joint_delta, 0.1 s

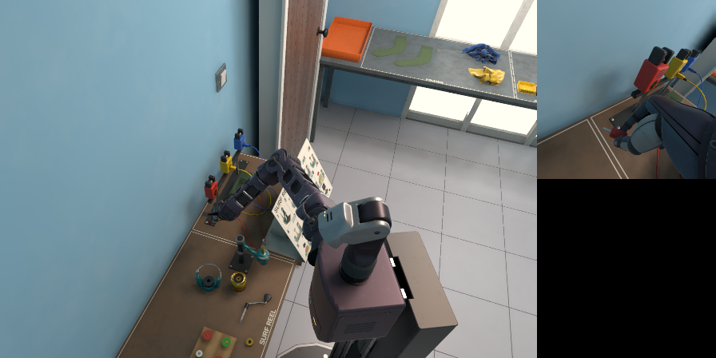R joints 42 77 -89 86 27 -47 147, 388 -531 129, 33 8 -94, 2 -100 -7, 2, tips 13 28 105, 14 47 106, 5 38 53, -9 36 47, -18 35 43. Torso joints 851. Base. Camera 289 378 1373, -8 -66 -74, -99 11 2

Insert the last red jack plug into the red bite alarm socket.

R493528509509534456541498t501511497i501490497m500500500r500499500l500500500 B500500500
